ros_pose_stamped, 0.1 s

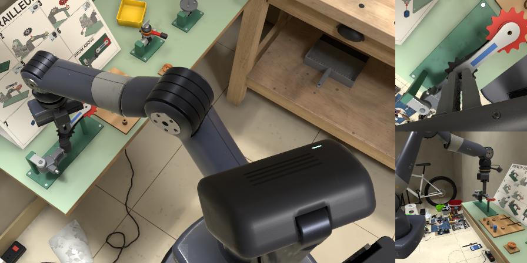R 522 253 123, 0 0 -100, -9 -100 0, 6. Base. Camera -107 352 1147, 37 -31 -87, -56 -83 6
pose: {position: {x: 0.5218, y: 0.2528, z: 0.1230}, orientation: {x: -0.999, y: 0.044, z: 0.000, w: 0.000}}
gripper: {position: 0.0062}
base: {forward: 0.0000, left: 0.0000, turn_left: 0.000}

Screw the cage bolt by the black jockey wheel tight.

pose: {position: {x: 0.5224, y: 0.2525, z: 0.1233}, orientation: {x: -0.955, y: 0.296, z: 0.000, w: -0.001}}
gripper: {position: 0.0000}
base: {forward: 0.0003, left: -0.0001, turn_left: 0.000}
